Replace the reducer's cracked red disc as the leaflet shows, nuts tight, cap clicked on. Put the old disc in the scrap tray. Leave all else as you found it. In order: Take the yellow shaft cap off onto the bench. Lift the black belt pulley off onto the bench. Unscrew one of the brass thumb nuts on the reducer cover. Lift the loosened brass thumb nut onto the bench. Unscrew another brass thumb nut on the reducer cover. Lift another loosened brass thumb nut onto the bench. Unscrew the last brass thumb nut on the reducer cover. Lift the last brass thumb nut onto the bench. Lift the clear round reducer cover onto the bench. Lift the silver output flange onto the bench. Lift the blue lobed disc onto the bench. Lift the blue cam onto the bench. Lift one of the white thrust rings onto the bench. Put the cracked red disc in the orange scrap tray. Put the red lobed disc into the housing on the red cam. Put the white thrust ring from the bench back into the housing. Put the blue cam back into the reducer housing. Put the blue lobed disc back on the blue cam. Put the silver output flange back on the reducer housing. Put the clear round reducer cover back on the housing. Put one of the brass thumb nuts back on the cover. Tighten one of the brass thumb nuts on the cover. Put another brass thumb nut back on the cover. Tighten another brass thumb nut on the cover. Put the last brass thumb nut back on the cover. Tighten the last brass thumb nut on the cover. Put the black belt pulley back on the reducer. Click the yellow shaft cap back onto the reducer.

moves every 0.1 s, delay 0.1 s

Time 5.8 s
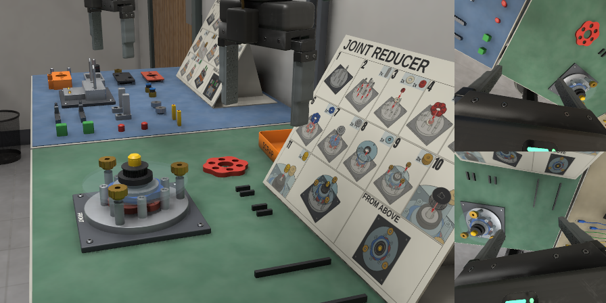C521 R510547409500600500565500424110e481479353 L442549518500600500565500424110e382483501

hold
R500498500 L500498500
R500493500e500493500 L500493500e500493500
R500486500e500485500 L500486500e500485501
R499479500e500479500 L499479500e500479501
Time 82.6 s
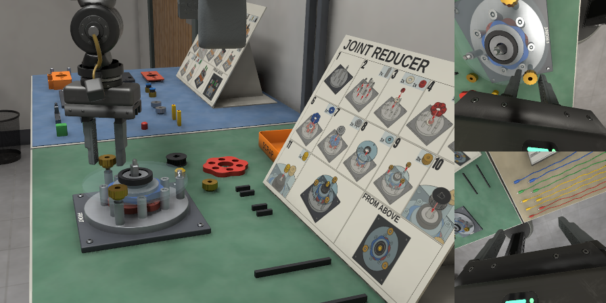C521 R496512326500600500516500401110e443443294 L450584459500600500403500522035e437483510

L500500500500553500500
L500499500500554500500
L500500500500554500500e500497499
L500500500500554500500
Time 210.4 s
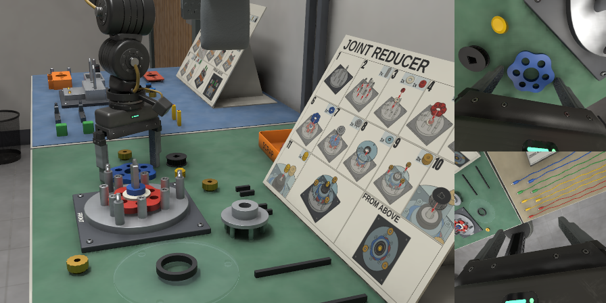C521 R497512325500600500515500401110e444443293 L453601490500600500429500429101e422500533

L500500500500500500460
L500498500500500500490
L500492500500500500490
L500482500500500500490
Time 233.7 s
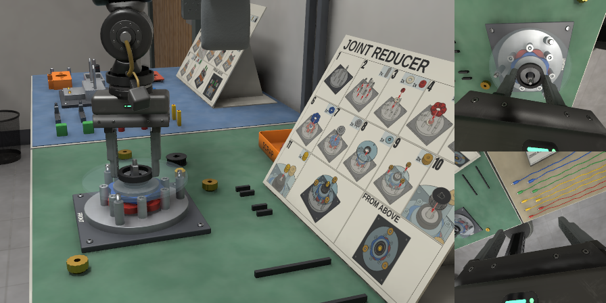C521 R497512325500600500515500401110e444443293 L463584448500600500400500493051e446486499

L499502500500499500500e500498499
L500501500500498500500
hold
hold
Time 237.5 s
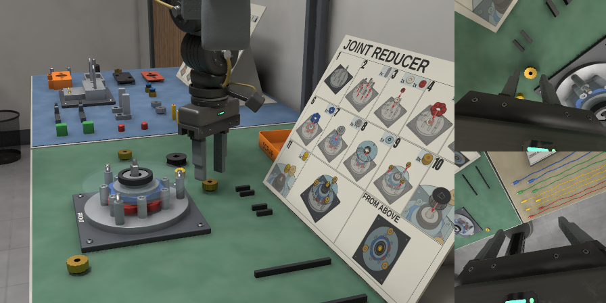C521 R497512325500600500515500401110e444443293 L491595474500600500438500422040e446497504

L500513500
L500508500
hold
L499500500
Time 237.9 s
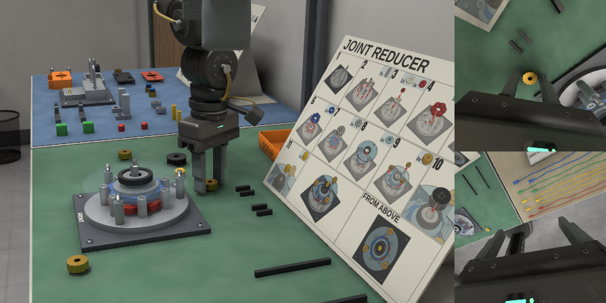C521 R497512325500600500515500401110e444443293 L491601473500600500438500422040e446501503

L499500500501499500460
hold
L500500500500500500500
hold
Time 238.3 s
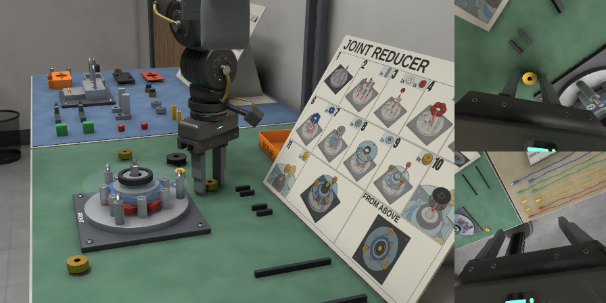C521 R497512325500600500515500401110e444443293 L491601473500600500438500421039e447501503

hold
hold
L500498500
L500491500
L500482500
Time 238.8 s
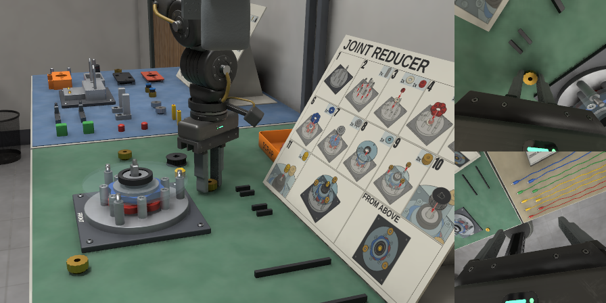C521 R497512325500600500515500401110e444443293 L491600474500600500438500422027e446501503

L500469499
L498460498e494472504
L494457491e494468501
L490460483
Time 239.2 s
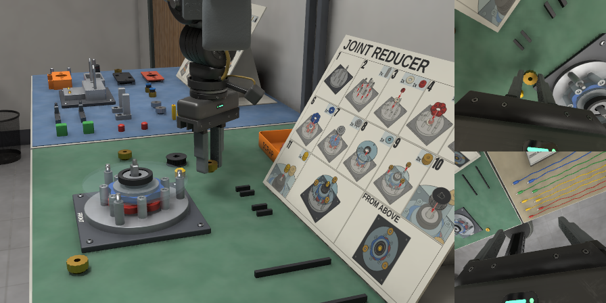C521 R497512325500600500515500401110e444443293 L491589473500600500438500422027e445493504

L484472471
L480484463
L480495463
L483502469
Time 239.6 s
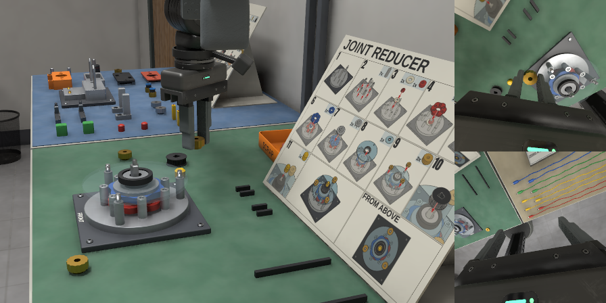C521 R497512325500600500515500401110e444443293 L485577463500600500438500421027e444485502

L489510480
L495512490
L498509497
hold
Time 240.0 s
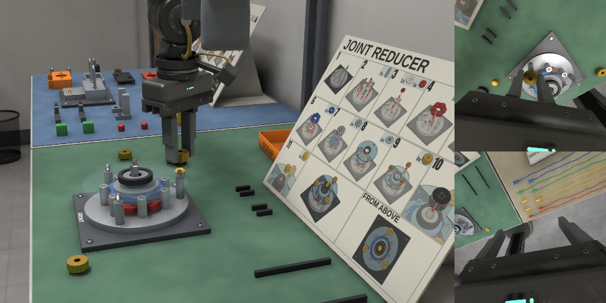C521 R497512325500600500515500401110e444443293 L480580453500600500438500422027e447487498

hold
hold
hold
hold
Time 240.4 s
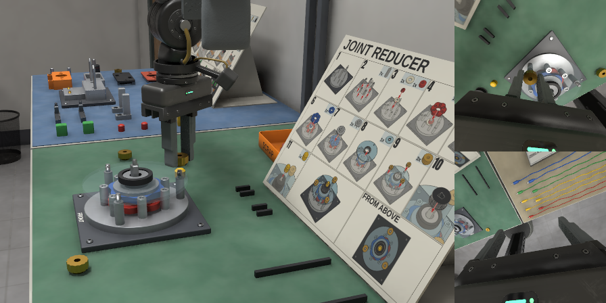C521 R497512325500600500515500401110e444443293 L480581453500600500438500422027e447488498

L500503501
L499506501
L499508500
L499507500
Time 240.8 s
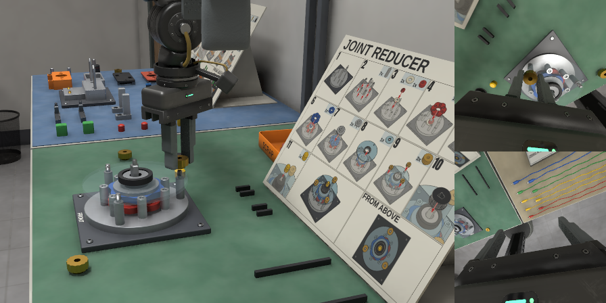C521 R497512325500600500515500401110e444443293 L480582453500600500438500422027e447488499

L500504500
hold
hold
L500501500500522500500e500495498
L500501500500545500500
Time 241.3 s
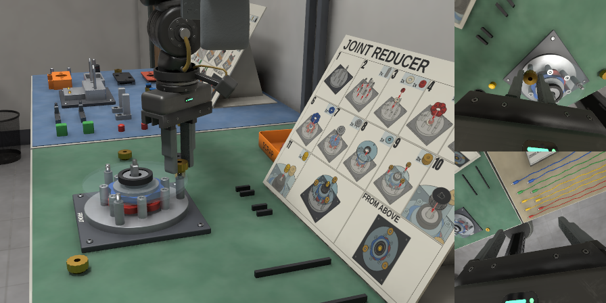C521 R497512325500600500515500401110e444443293 L480583453500600500438500422027e447490499

L500501500500555500500e500489495
L500501500500555500500
L500501500500556500500
L500501500500556500500e500490494
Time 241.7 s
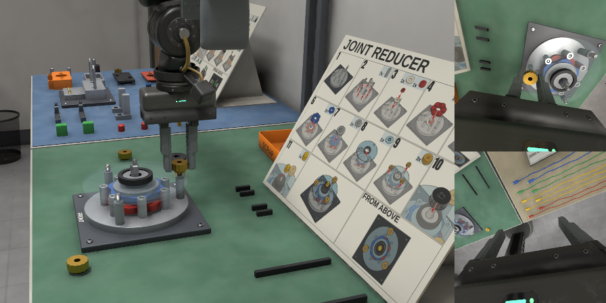C521 R497512325500600500515500401110e444443293 L480584453500600500402500480027e447486497

L500501500500556500500
L500501500500556500500
L500501500500556500500
L500501500500556500500e500498498
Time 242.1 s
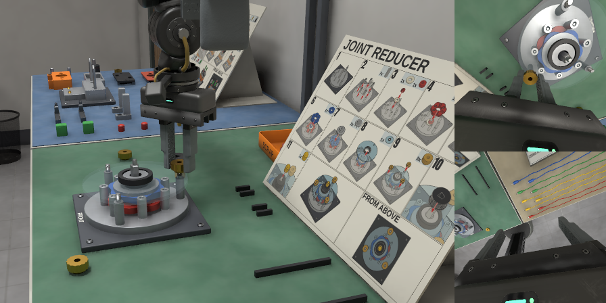C521 R497512325500600500515500401110e444443293 L480584453500600500418500557027e447482495

L500501500500556500500
L500501500500556500500e500503502
L500501500500556500500
L500501500500556500500e500502501
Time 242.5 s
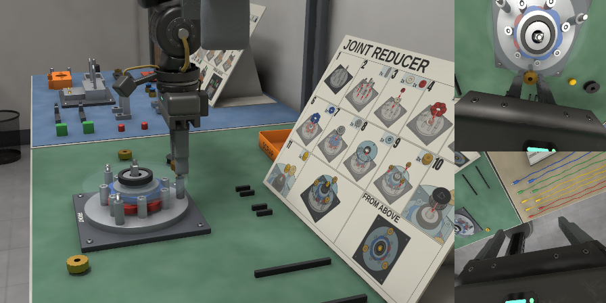C521 R497512325500600500515500401110e444443293 L480584453500600500484500599027e447481494

L500501500500556500500
L500501500500556500500e500500500
L500501500500556500500e501504501
L500501500500556500500
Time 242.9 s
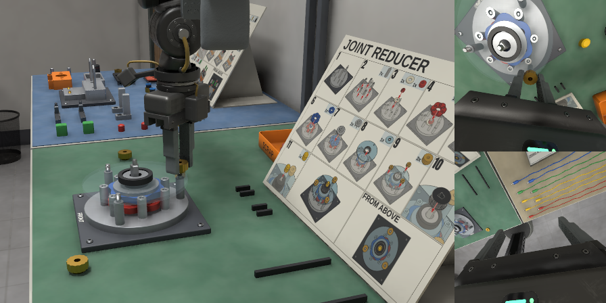C521 R497512325500600500515500401110e443443293 L480584453500600500560500580027e447480494

L500501500500556499500e500500500
L500501500500555499500e500501500
L500501500500556500500
L500501500500556500500e500502502
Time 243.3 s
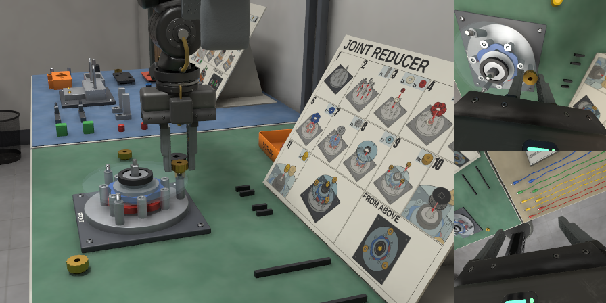C521 R497512325500600500515500401110e444443293 L480584453500600500599500513027e447481494

L500501500500556500500
L500501500500553500500
L500501500500534500500
hold
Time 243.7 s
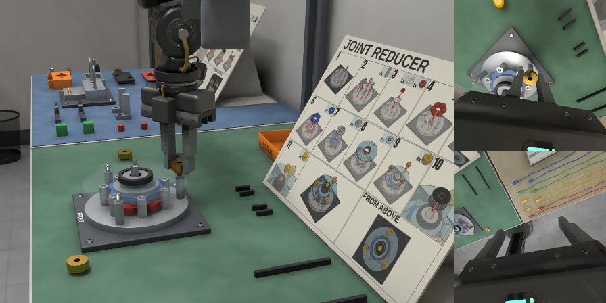C521 R497512325500600500515500401110e444443293 L480584453500600500579500439027e447480493

hold
hold
L500501500500500500515
L500501500500500500509
hold
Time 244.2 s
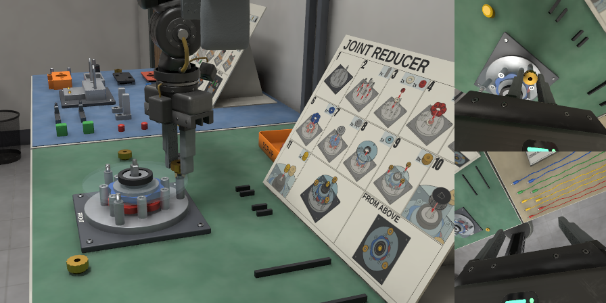C521 R497512325500600500515500401110e444443293 L480584453500600500571500430027e447479493

hold
hold
hold
L500499500500487500500
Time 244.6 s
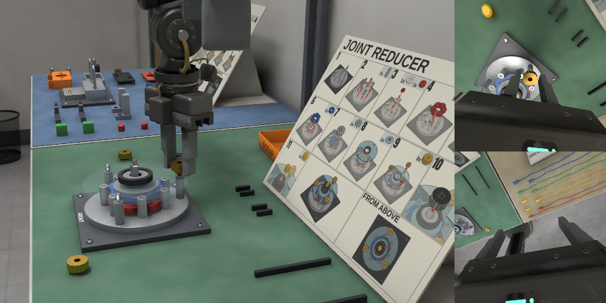C521 R497512325500600500515500401110e444443293 L480584453500600500571500430036e447479493

L500500500500465500500
L500500500500449500500
L500500501500443500500
L500500501500443500500
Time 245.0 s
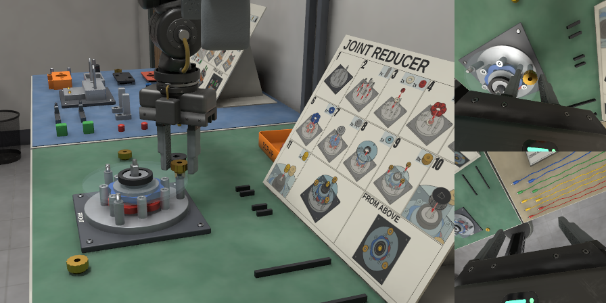C521 R497512325500600500515500401110e444443293 L480584453500600500594500465036e447482495

L500500500500443500500
L499500499500443500500e500508504
L499500500500443500500
L500500500500443500500
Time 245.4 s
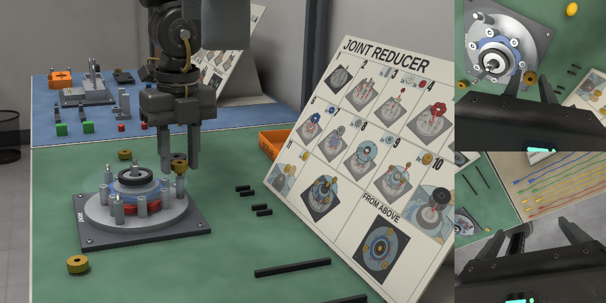C521 R497512325500600500515500401110e444443293 L480584453500600500584500554036e447486497

L500500500500443500500
L500500500500443500500
L500500500500443500500e500506503
L500499500500442500500e500497499
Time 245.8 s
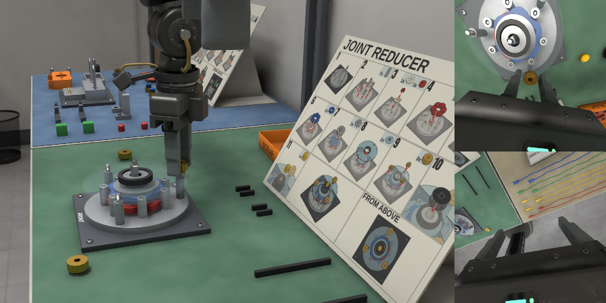C521 R497512325500600500515500401110e443443293 L480584453500600500517500598036e447491499

L500499500500443500500
L500500500500443500500e500500500
L500500500500442500500e500497499
L500500500500442500500
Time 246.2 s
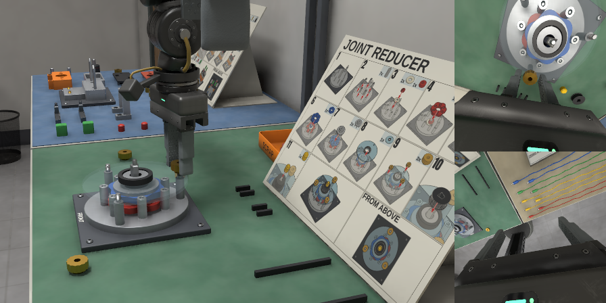C521 R497512325500600500515500401110e444443293 L480584453501600500440501580036e447491499

L499500500500442500500e500502501
L499500500500443500500e500498499
L500500500500443501500
L500500500500443501500e500499500
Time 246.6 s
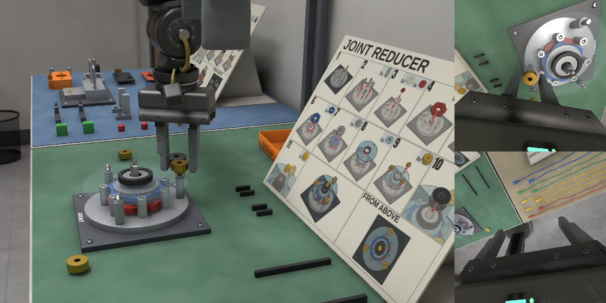C521 R497512325500600500515500401110e444443293 L480584453501600500402501519036e447491499

L500500500500442500500e500498500
L500499500500443500500
L500500500500443500500e500498499
L500500500500442500500
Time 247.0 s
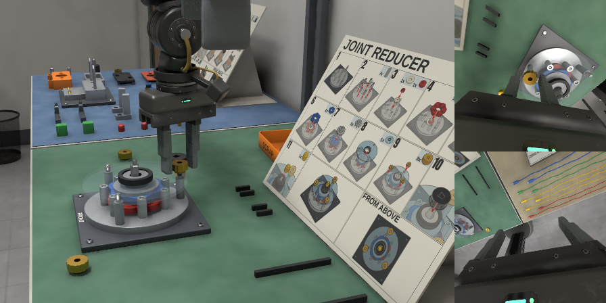C521 R497512325500600500515500401110e444443293 L480584453500600500426500433036e447491499

L500499500500443500500e499502503
L499500500499455500464
L499500501500477500500
hold
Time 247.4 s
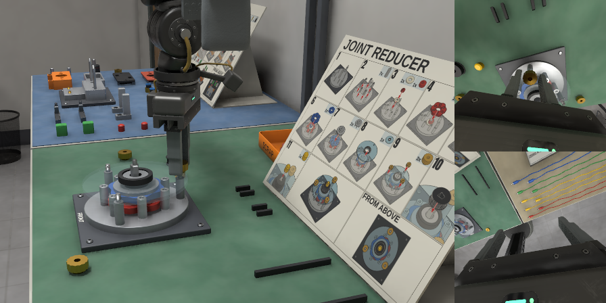C521 R497512325500600500515500401110e444443293 L480584453500600500483500401035e447492500

hold
L500500500500513500500
L500500500500535500500
L500500500500551500500e500489496
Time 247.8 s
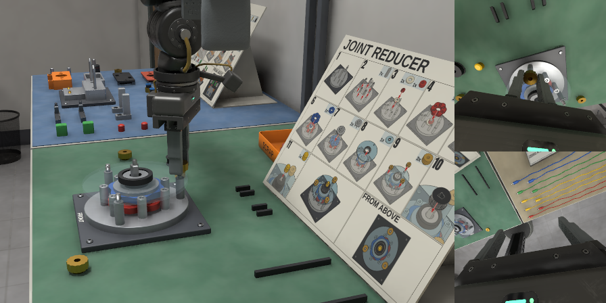C521 R497512325500600500515500401110e443443293 L480584453500600500482500402026e447492500

L500500500500557500500
L500500500500558500500
L500500500500559500500
L500500500500559499500e500488494
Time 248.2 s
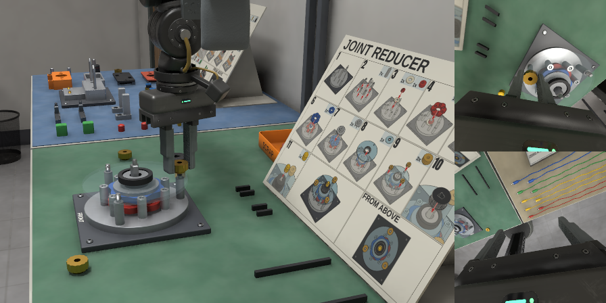C521 R497512325500600500515500401110e444443293 L480584453500600500413500451026e447488498

L500500500500558499500
L500500500500558500500
L500500500500559500500
L500500500500558499500e499487494
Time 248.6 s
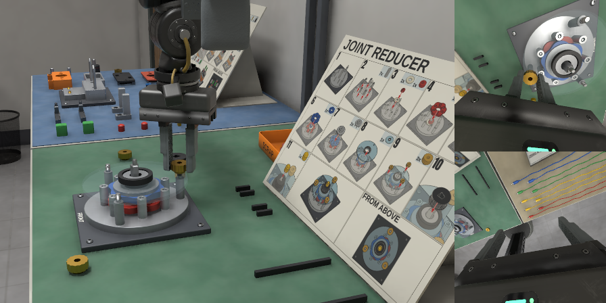C521 R497512325500600500515500401110e444443293 L480584453500600500405500531026e447484496

L500500500500559499500e500490493
L499500500500558500500e500498499
L499500500500558500500
L499500500500558500500e500502502
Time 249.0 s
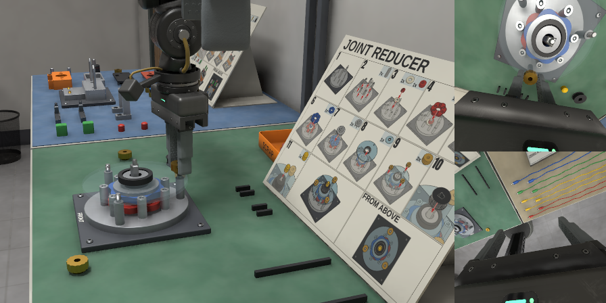C521 R497512325500600500515500401110e444443293 L480584453500600500451500587026e447481494

L499500500500559500500
L499500500500559500500e499498501
L499500500500558500500e500500500
L499500500500557500500
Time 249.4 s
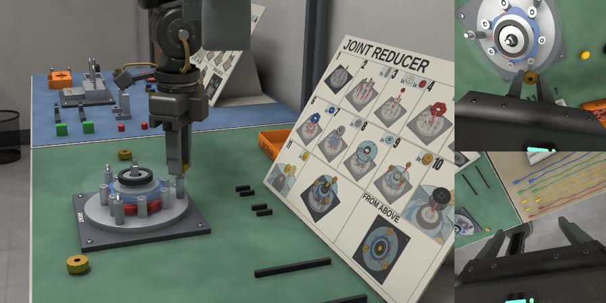C521 R497512325500600500515500401110e444443293 L480584453500600500542500591026e447481494

L499500500500558500500e500503502
L499500500500559500500
L500500500500558500500e500502501
L500500500500558500500
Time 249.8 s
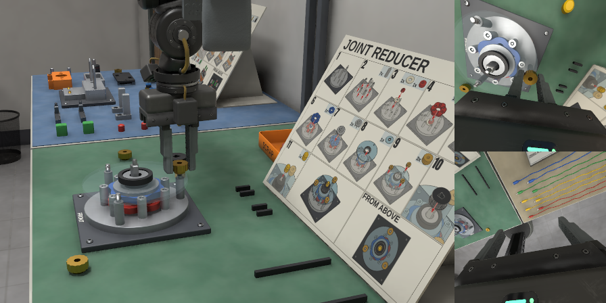C521 R497512325500600500515500401110e444443293 L480584453500600500595500530026e447481494

L500500501500558500500e499499502
L500500501500558500500e500501501
L500500501500558500500
L500500501500545500500
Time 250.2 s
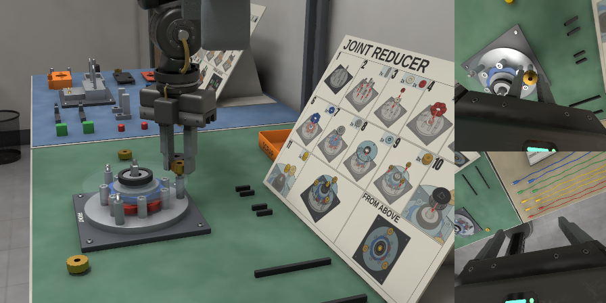C521 R497512325500600500515500401110e444443293 L480584453500600500586500449026e447481494

L500500500500523500500
hold
hold
L500500500500500500514
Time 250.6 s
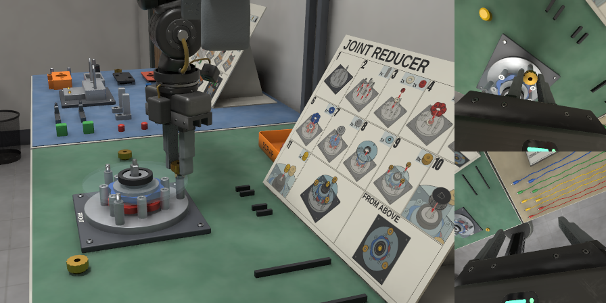C521 R497512325500600500515500401110e444443293 L480584453500600500567500426026e447479493

L500500500500500500509
hold
hold
L500499500500496500500
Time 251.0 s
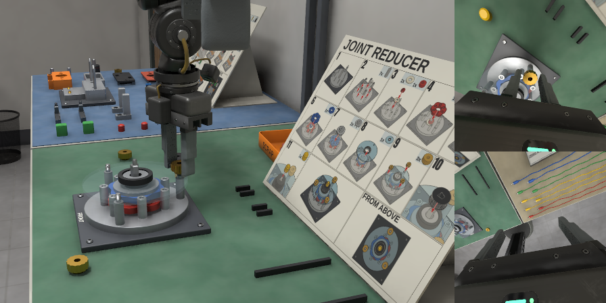C521 R497512325500600500515500401110e444443293 L480584453500600500567500426035e447479493

L500499500500477500500
L500500500500456500500
L500500501500445500500
L500500501500442500500
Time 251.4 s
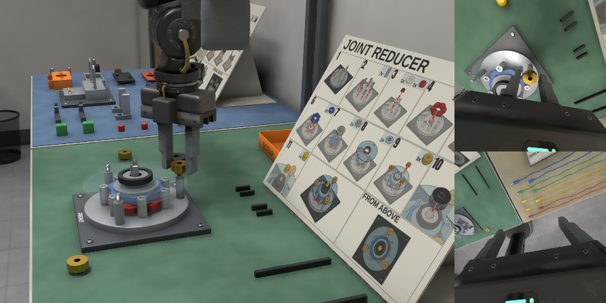C521 R497512325500600500515500401110e444443293 L480584453500600500591500459035e447481494

L500500500500442499500
L499501499500441500500
L499500500500441500500
L500500500500441500500e500508504
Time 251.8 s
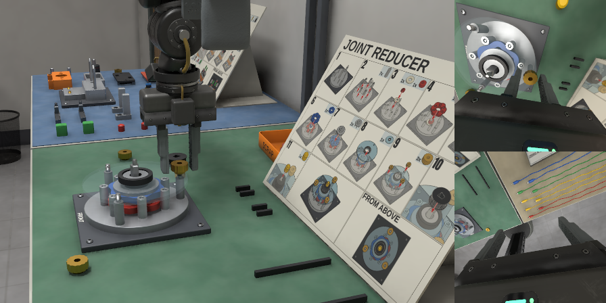C521 R497512325500600500515500401110e444443293 L480584453500600500591500540035e447486497

L500500500500442500500
L500500500500442500500
L500500500500442500500
L500500500500442500500e500500500
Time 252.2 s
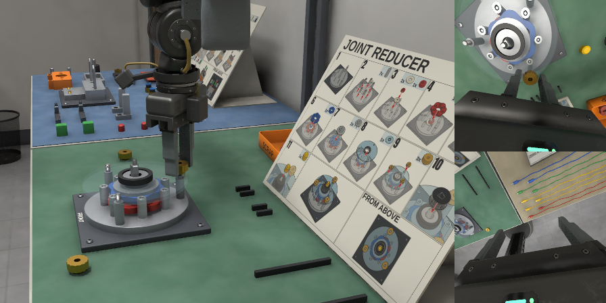C521 R497512325500600500515500401110e444443293 L480584453500600500542500591035e447490499

L500500500500442500500
L500499500500441500500e500498499
L499500500500442500500e500497499
L500500500500442500500
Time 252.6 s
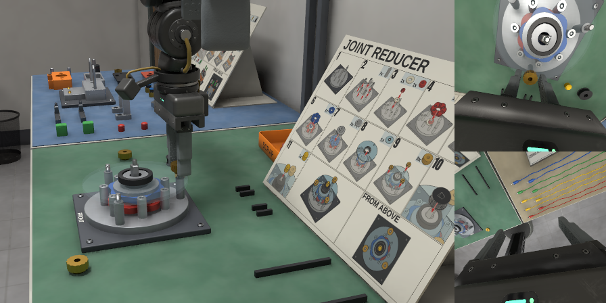C521 R497512325500600500515500401110e444443293 L480584453500600500451500587035e447491499

L500500500500442500500e500503501
L500500501500441500500e500499499
L500500500500442500500
L500500499500441500500e500499500
